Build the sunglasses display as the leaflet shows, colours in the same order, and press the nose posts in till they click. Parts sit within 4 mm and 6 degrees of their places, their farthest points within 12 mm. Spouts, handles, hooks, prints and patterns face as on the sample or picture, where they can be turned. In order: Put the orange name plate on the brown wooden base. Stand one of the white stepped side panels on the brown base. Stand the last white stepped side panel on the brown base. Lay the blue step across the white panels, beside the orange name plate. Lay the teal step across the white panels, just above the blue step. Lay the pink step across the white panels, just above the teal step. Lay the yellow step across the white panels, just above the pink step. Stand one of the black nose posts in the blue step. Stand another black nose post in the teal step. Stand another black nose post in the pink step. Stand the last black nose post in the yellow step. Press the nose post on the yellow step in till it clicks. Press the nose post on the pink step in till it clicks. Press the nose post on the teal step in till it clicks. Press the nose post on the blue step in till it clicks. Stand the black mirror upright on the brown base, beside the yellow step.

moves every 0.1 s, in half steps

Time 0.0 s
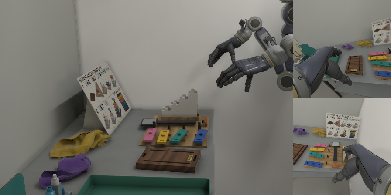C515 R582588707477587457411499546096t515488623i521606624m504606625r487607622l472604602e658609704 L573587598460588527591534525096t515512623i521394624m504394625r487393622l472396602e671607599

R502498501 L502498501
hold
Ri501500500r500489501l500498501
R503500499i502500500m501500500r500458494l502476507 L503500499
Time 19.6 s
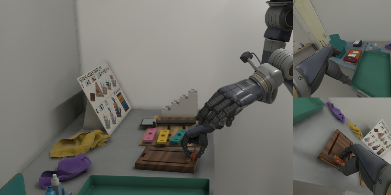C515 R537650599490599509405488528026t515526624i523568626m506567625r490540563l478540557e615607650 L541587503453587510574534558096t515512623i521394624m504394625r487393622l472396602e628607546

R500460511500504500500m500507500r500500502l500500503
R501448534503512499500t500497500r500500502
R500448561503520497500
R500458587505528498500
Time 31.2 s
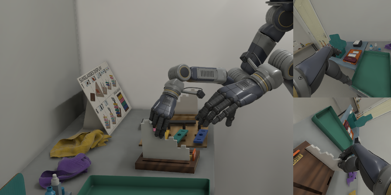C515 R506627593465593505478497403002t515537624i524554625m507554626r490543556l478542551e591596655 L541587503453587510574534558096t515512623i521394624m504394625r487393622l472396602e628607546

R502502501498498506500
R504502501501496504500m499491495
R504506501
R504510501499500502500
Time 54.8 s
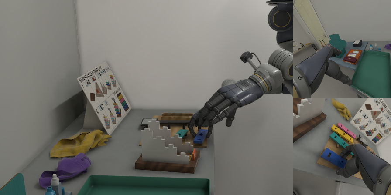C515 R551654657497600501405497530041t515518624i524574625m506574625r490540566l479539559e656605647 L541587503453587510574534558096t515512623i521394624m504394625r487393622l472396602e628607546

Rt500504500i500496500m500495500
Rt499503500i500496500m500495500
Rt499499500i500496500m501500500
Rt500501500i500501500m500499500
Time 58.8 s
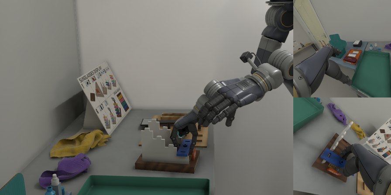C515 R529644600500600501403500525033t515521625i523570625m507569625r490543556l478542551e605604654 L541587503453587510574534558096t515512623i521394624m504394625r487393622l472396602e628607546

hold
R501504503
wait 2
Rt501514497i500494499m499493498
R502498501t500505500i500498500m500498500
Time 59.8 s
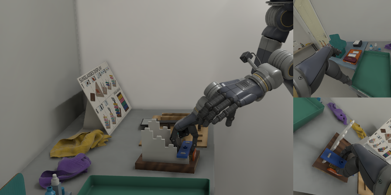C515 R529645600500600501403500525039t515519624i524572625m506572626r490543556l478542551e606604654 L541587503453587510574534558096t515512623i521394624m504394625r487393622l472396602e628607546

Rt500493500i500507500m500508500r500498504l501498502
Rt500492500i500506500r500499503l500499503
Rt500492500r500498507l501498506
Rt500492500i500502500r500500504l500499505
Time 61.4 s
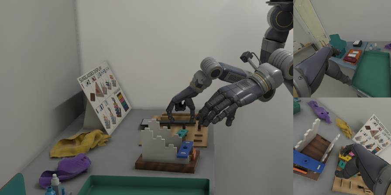C515 R528628631499600500405499531061t515509624i524584625m506584626r490540566l478539559e615607660 L541587503453587510574534558096t515512623i521394624m504394625r487393622l472396602e628607546

R501550594502506501500
R501552594501506503500
R501550589501506503500
R501550583499506502500
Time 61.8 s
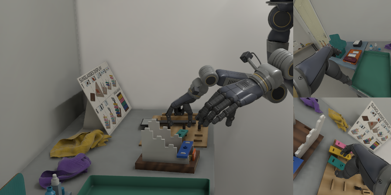C515 R528639651498600501407498536061t515509624i524584625m506584626r490540566l478539559e627609659 L541587503453587510574534558096t515512623i521394624m504394625r487393622l472396602e628607546

R502550573499506502500
R501544551
R501532528502502501500
R503516510
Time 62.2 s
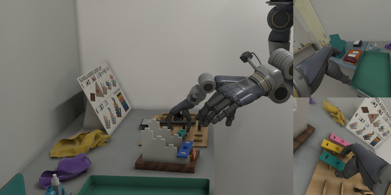C515 R528648660498600501407498538061t515509624i524584625m506584626r490540566l478539559e631609658 L541587503453587510574534558096t515512623i521394624m504394625r487393622l472396602e628607546

hold
R502498501
hold
R500502500t500506500i500495500m500495500
R500514500
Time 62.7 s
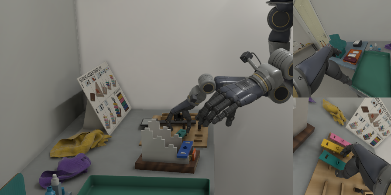C515 R528648660498600501407497538059t515510624i524584625m506584626r490540566l478539559e632609657 L541587503453587510574534558096t515512623i521394624m504394625r487393622l472396602e628607546

R501524498i500495500m500495499
R501526498t500504500i500495500m500494499
R502524501t500504500i500495500m500495500
Ri500495500m500496500
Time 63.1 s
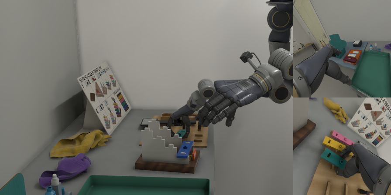C515 R528654660498600501407498538044t515516624i524576625m506576625r490540566l478539559e632609657 L541587503453587510574534558096t515512623i521394624m504394625r487393622l472396602e628607546

Rt500504500i500495500m500496500
R502498501t500504500i500495500m500495500
Ri500495500
Rt500504500i500495500m500495500
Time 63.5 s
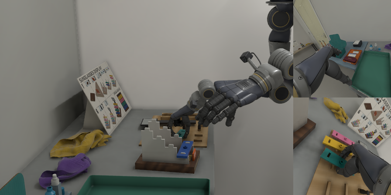C515 R528654660498600501407497538036t515519624i524571625m506571625r490540566l478539559e632609657 L541587503453587510574534558096t515512623i521394624m504394625r487393622l472396602e628607546

Rt499500500i500499500m500499500
Rt500507499i500498499m500498499r500500499
Rt501514497i499495498m500495498r500500497l501500498
Rt502518496i499492498m500493497
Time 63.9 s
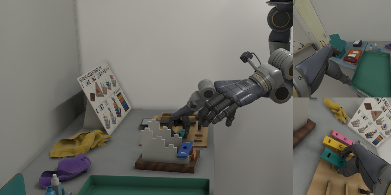C515 R528654660498600501407497538034t515521624i524570625m506570625r490540564l479539558e632609657 L541587503453587510574534558096t515512623i521394624m504394625r487393622l472396602e628607546

Rr500500497l501501497
R502494501i499491499m499491498r500500497
R500478500t501516497r500500497l501500498
R501456496i499491498r500500497l500500498
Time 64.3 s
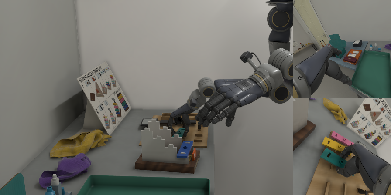C515 R528651660498600501408497538033t515521624i524570626m506570625r490540561l479540556e632609657 L541587503453587510574534558096t515512623i521394624m504394625r487393622l472396602e628607546

R500432487r500500497l500500498
R497416472
R495412454500498500500t501518496m500493497r500501498l500501498
R492416438500496500500
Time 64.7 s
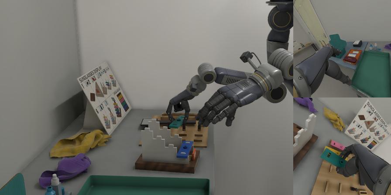C515 R527633652497600501407497537033t515521624i524569625m506569625r490540558l479541553e627609659 L541587503453587510574534558096t515512623i521394624m504394625r487393622l472396602e628607546

R490424425500494500500e436490520
R488434413500494500500m500493498r499501498l500501498
R487444409500494500500
R489454403498492499500
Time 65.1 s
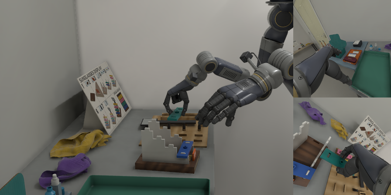C515 R524620633497600501406497533033t515521624i524569625m506569625r490541556l478542551e612606662 L541587503453587510574534558096t515512623i521394624m504394625r487393622l472396602e628607546

R488462401498492499500r500502499
R486474400500494500500
R486500400500494500500
R488528407500494500500
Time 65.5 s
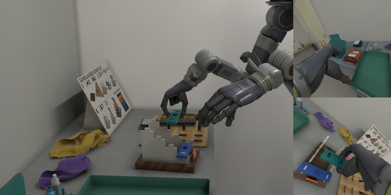C515 R521618611497600501404497528033t515521624i524569625m506569625r490543556l478542551e598601656 L541587503453587510574534558096t515512623i521394624m504394625r487393622l472396602e628607546

R491556433498494499500
R497572461
R500566483
R501544496
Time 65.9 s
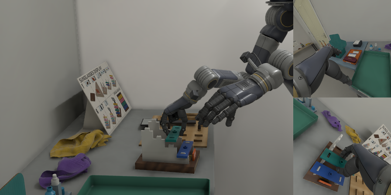C515 R519630603498600501404498526033t515521624i524569625m506569625r490543556l478542551e598600652 L541587503453587510574534558096t515512623i521394624m504394625r487393622l472396602e628607546

R501522503499500502500
hold
hold
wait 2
R499500504
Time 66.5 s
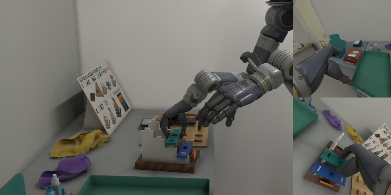C515 R519633603497600501404497526033t515521624i524569625m506569625r490543556l478542551e599601653 L541587503453587510574534558096t515512623i521394624m504394625r487393622l472396602e628607546

R494504506499500497500e490494505
R494508504
R499510502
R504516501
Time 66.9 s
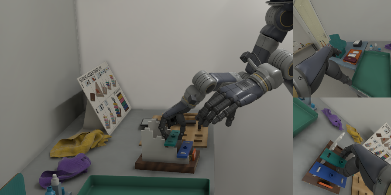C515 R518635603498600500403498526033t515521624i524569625m506569625r490543556l478542551e598600653 L541587503453587510574534558096t515512623i521394624m504394625r487393622l472396602e628607546

R504520501
R502514501
hold
R501500503
hold
Rt502513497i499494499m500494498
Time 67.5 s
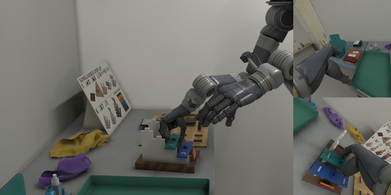C515 R518638603498600500403498526035t515520625i524570625m506570625r490543556l478542551e599601653 L541587503453587510574534558096t515512623i521394624m504394625r487393622l472396602e628607546

Rt501505500i500498500m500498500
R501498503t500499500i500501500m500501500
Rt500498500i500502500m500502500
Rt500497500i500503500m500504500
R502498501t500496500i500504500m500504500
Rt500494500i500508500m500508500r500498504l501498502
Rt500497500l500499503
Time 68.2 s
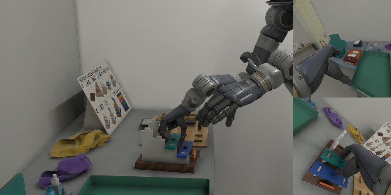C515 R518638604498600500404498526044t515515624i524575625m506575625r490542556l478542551e599601653 L541587503453587510574534558096t515512623i521394624m504394625r487393622l472396602e628607546

Rr500498507l501498506
Rr500499505l500499503
R502494501t500502500i500499500m500499500r500500504
R502478501r500500502l500500502
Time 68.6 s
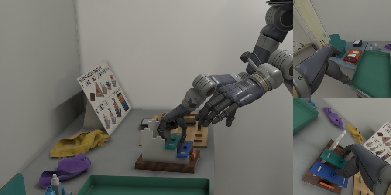C515 R518637603498600500404498526050t515514624i524579625m506579625r490540563l478540556e599601653 L541587503453587510574534558096t515512623i521394624m504394625r487393622l472396602e628607546

R501456503r500500502
R501434504r500500502
R499418510r500500502l500500502
R493408525
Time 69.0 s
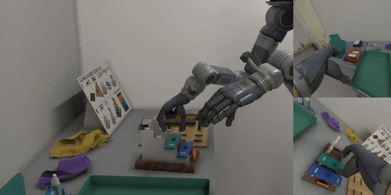C515 R518624604498600500404498526048t515516624i524578625m506578625r490540565l478540558e595599653 L541587503453587510574534558096t515512623i521394624m504394625r487393622l472396602e628607546

R488414547
R479446573500498500500l501499501e486492529
R473482590500496500500
R468516597500494500500
